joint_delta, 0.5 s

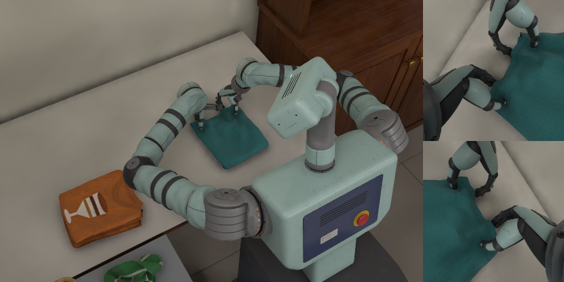R joints 71 38 -51 92 83 -92 68, 570 -60 20, -25 0 -97, 90 38 -23, 43, tips 13 15 105, 17 68 105, 4 71 105. L joints 75 39 -56 92 83 -89 70, 570 50 19, -24 0 -97, -90 37 23, 42, tips 13 -15 104, 17 -68 105, 3 -71 104. Torso joints 148. Base. Camera -353 551 1331, 51 -30 -80, -50 -87 1

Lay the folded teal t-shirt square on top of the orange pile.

R504501500490534488499499t499500500i500500500m500496500 L504499501486539488494501t499501500i500500500m500503500 B500500500
